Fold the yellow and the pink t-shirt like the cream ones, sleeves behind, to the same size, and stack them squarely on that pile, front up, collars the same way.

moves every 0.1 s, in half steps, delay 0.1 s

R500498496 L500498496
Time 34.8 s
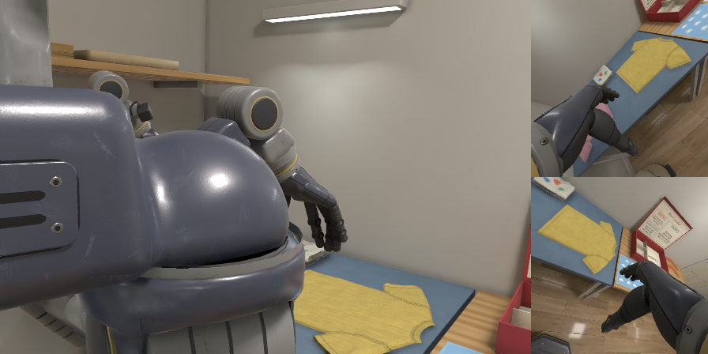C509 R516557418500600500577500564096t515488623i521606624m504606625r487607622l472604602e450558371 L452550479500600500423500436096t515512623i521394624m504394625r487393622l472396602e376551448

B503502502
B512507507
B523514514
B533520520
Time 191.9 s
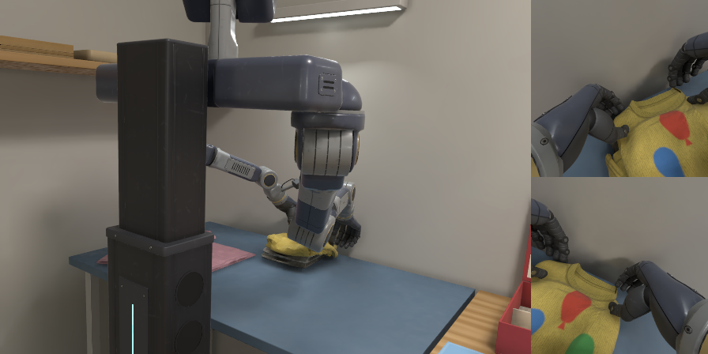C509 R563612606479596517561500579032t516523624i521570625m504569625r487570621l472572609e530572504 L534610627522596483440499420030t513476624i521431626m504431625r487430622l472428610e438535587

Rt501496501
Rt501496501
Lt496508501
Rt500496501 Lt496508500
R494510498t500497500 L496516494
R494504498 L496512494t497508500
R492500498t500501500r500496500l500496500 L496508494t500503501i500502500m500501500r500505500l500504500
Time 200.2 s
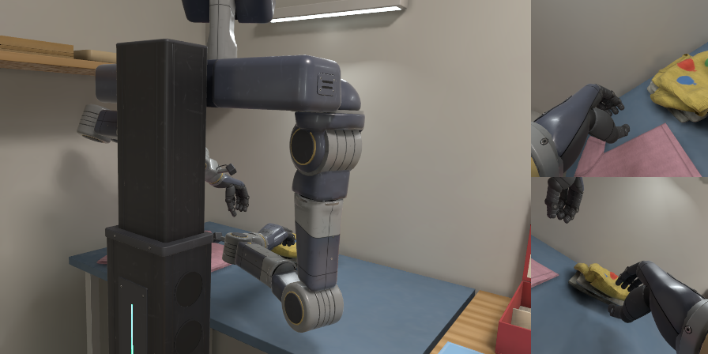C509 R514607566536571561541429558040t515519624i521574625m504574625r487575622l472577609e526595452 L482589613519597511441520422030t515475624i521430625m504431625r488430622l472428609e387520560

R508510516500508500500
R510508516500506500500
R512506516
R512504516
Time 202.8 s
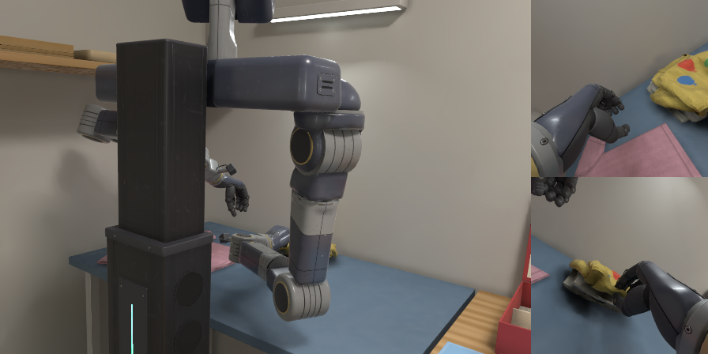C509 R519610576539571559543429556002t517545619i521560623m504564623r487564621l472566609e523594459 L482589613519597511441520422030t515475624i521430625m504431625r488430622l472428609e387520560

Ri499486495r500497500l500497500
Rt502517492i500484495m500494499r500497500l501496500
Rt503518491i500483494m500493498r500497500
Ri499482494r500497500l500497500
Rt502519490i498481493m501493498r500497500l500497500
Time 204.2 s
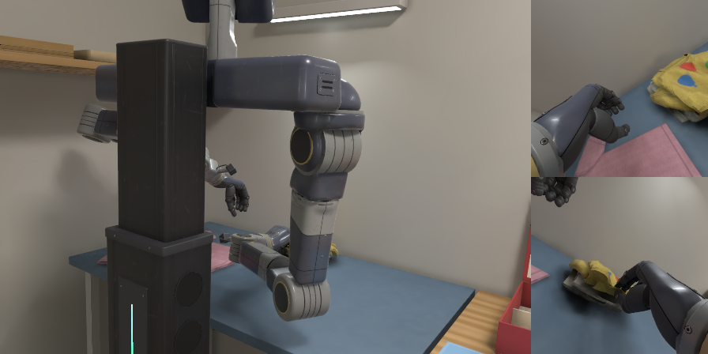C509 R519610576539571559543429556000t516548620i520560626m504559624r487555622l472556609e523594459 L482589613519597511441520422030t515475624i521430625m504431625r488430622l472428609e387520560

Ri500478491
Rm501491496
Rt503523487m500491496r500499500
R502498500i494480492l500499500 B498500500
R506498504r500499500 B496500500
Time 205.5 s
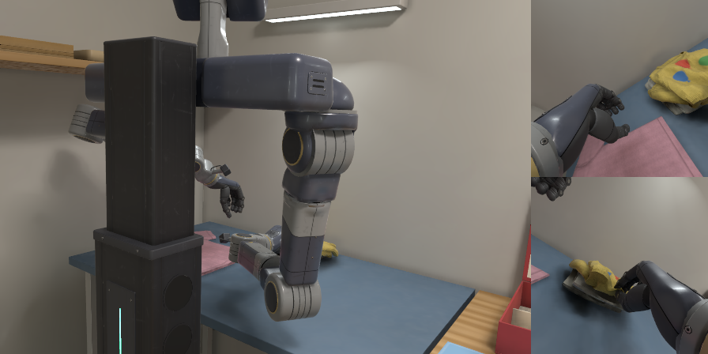C509 R520610576539571559543429556000t513549620i519559626m503558625r487553622l472554609e517594456 L477589607519597511441520422030t515475624i521430625m504431625r488430622l472428609e381520554

R518498520t506523487i500477490 B487500501
R518498520 B485500501
R520498518m501490495r500499499 B485501500
R520498518t504523487i494479491l500499500 B485501500
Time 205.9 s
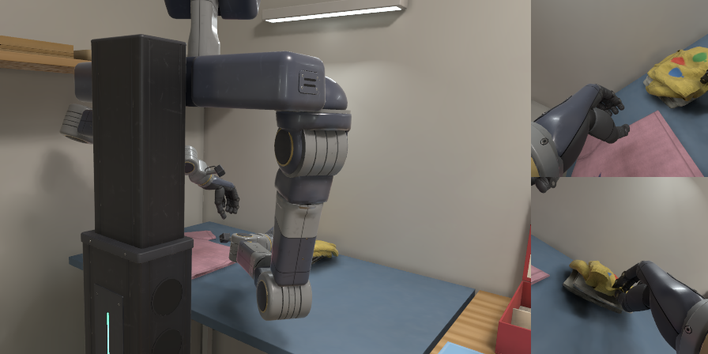C509 R519610576539571559543430556000t516549620i527557626m504558625r487552622l472554609e512593455 L473589603519598511441520422030t515475624i521430625m504431625r488430622l472428609e377520549

R520498522 B484501500
R522500522r500499500 B484501500
R522498522500500500500i501478490 B484501500
R522498522i502477490e490492520 B484501500
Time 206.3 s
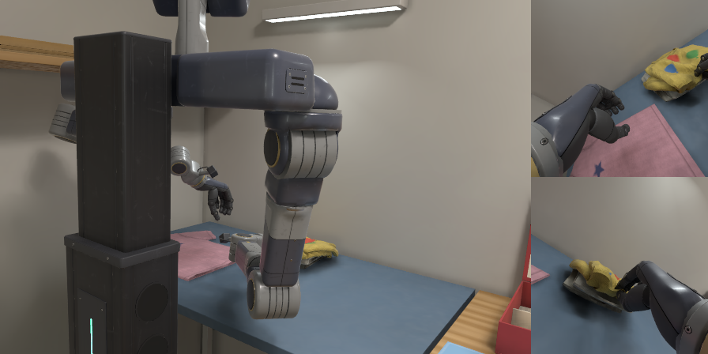C509 R519610576539571559543429556000t511550620i518558626m502559626r487552622l472553609e507592454 L468589598520597511441520422030t515475624i521430625m504431625r488430622l472428609e373520544

R522498522 B484501500
R520498520t506523487i496478490 B484500500
R520498520 B484500500
R520498520 B484501500
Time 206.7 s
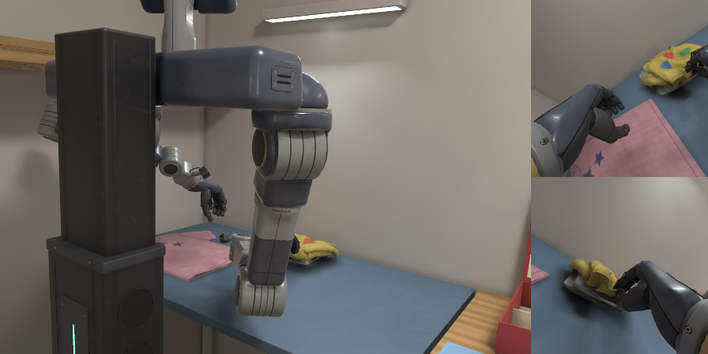C509 R520610576539571559543430556000t512550620i520558626m503559626r487552622l472553609e501590452 L464589592519597511441520422030t515475624i521430625m504431625r488430622l472428609e368520538

R520498520 B485501501
R518498520 B486501501
R518498518 B486501500
R518500516 B487500500
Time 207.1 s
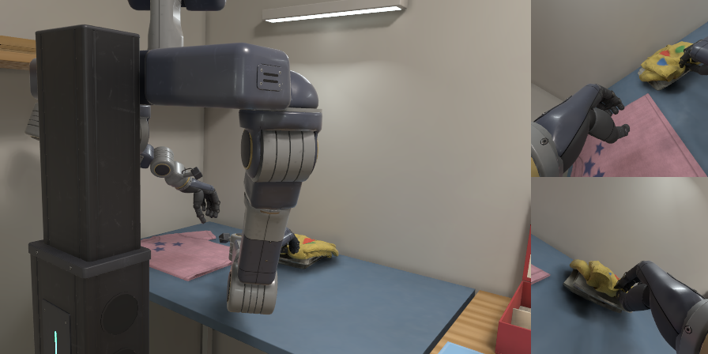C509 R519610576539571559543430556000t512550620i520558626m502559626r487552622l472553609e497589452 L459589587519597511441520422030t515475624i521430625m504431625r488430622l472428609e363520533

R516498514 B488500500
R514498512 B489501500
R514500512 B490501500
R510498512 B492500500
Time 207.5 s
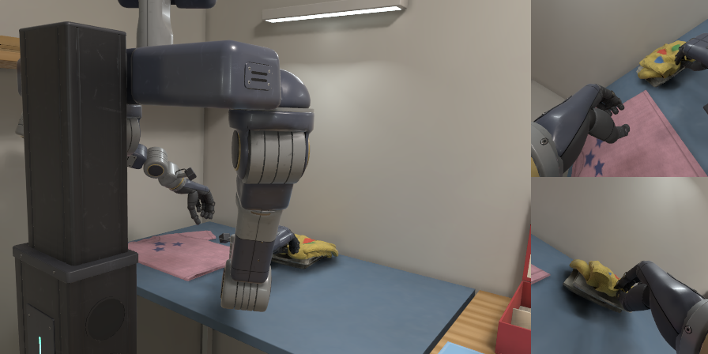C509 R519610576539571559543430556000t512550620i520558626m502559626r487552622l472553609e495587452 L456589582519597511441520422030t515475624i521430625m504431625r488430622l472428609e360520529

R508498508 B493500500
R510498506 B494500500
R508498504 B495500500
R504498502 B496500500
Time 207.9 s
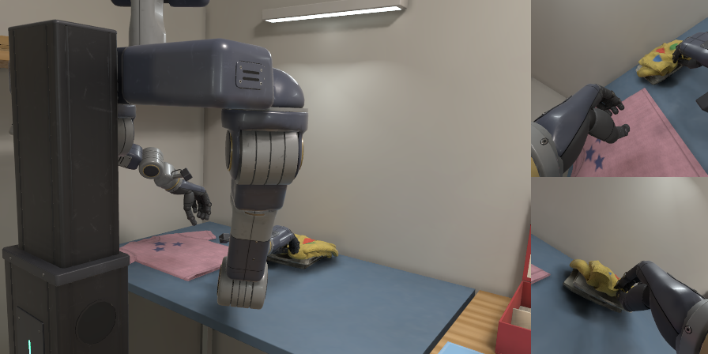C509 R519610576539571559543430556000t512550620i520558626m502559626r487552622l472553609e494586452 L454589580519597511441520422030t515475624i521430625m504431625r488430622l472428609e359520527

R502498502
hold
hold
hold
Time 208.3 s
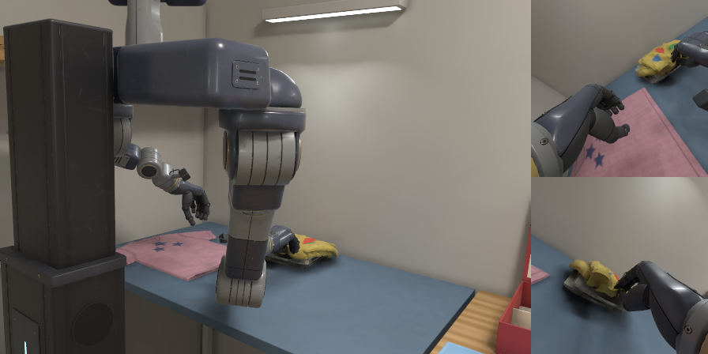C509 R519610576539571559543430556000t512550620i520558626m502559626r487552622l472553609e493586452 L453589580519597511441520422030t515475624i521430625m504431625r488430622l472428609e358520526

hold
R500498496
hold
hold
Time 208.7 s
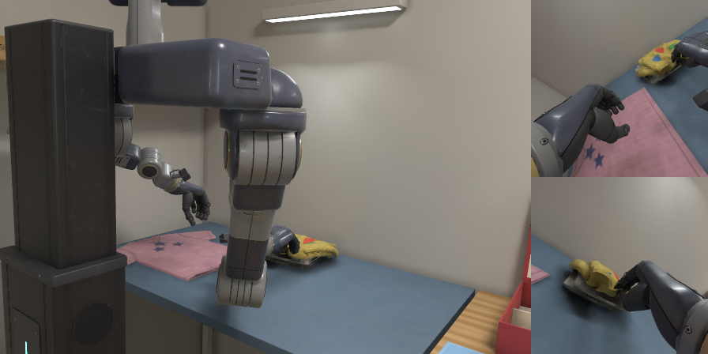C509 R519610576539571559543430556000t512550620i520558626m502559626r487552622l472553609e494586452 L453589580519597511441520422030t515475624i521430625m504431625r488430622l472428609e358520526

hold
R500488498
R500478496498500502500
R500466494
R498458492496500502500
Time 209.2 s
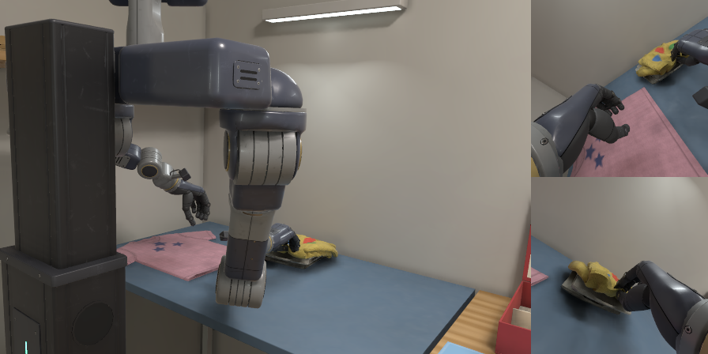C509 R519607576538572558544431557000t512550620i520558626m502559626r487552622l472553609e493586451 L454589580519597511441520422030t515475624i521430625m504431625r488430622l472428609e358520526

R496454488494502502500
R494452486494502504500
R492462484494502504500
R490474482494502504500
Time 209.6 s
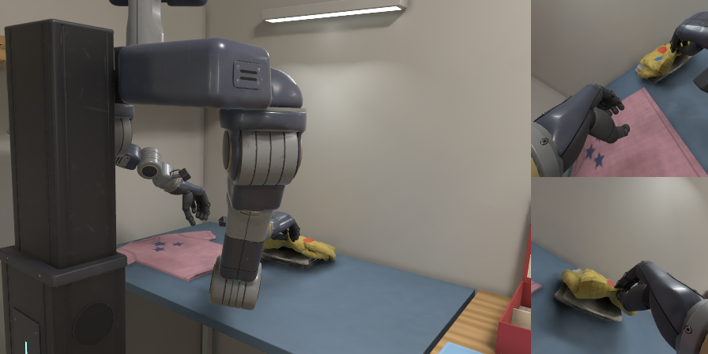C509 R518598573537575555546434559000t512550620i520558626m502559626r487552622l472553609e490586451 L454589580519597511441520422030t515475624i521430625m504431625r488430622l472428609e358520526

R486486476492502504500
R478492468492500504500
R472496460492500504500
R470498456492502506500
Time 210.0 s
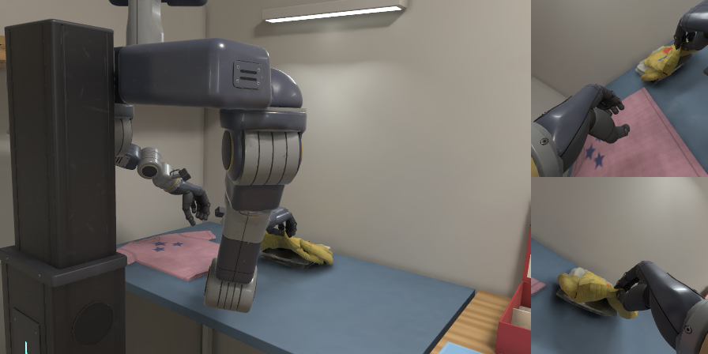C509 R514595568535579550548439563000t512550620i520558626m502559626r487552622l472553609e488588447 L454589580519597511441520422030t515475624i521430625m504431625r488430622l472428609e358520526

R468498456492502506500
R470498458492500506500
R472500462492500504500
R476504466494500502500
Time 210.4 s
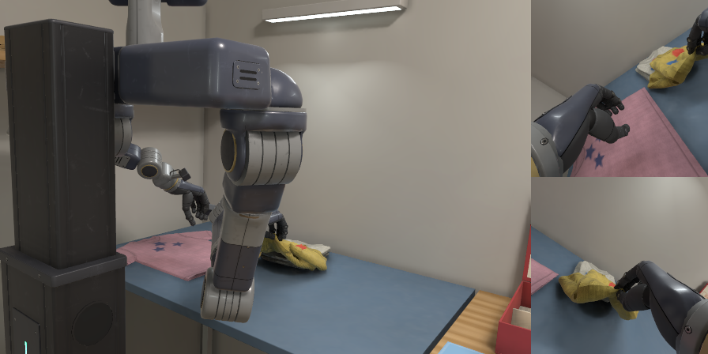C509 R507595558532584545551445566000t512551620i520558626m502559626r487551622l472553609e487590441 L453589580519597511441520422030t515475624i521430625m504431625r488430622l472428609e358520526

R476510468494500504500
R478518468494502504500r500499500
R478524470494502504500
R480530470494500504500
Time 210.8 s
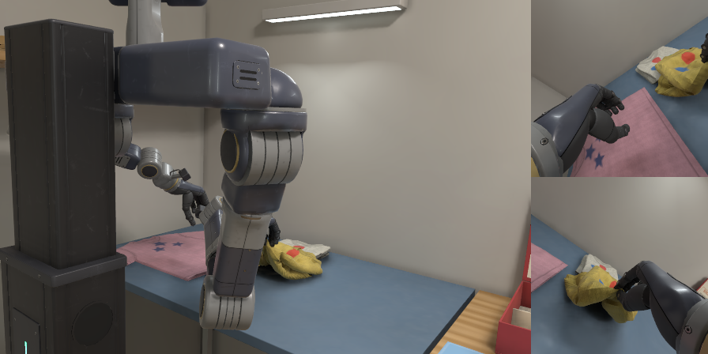C509 R502599551530586540553450568000t512551620i520558626m502559626r487551622l472553609e488591437 L454589580519597511441520422030t515475624i521430625m504431625r488430622l472428609e358520526

R480534472496500504500
R482540472494500502500
R482542474494500502500
R484544476496500504500
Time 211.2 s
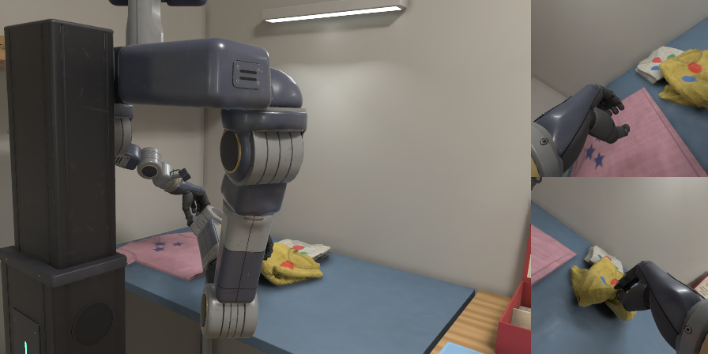C509 R497607545528589537554454570000t512551620i520558626m502559626r487551622l472553609e490593432 L454589580519597511441520422030t515475624i521430625m504431625r488430622l472428609e358520527

R488540480496500504500
R490536484496500502500
R492526488
R494516492498500502500
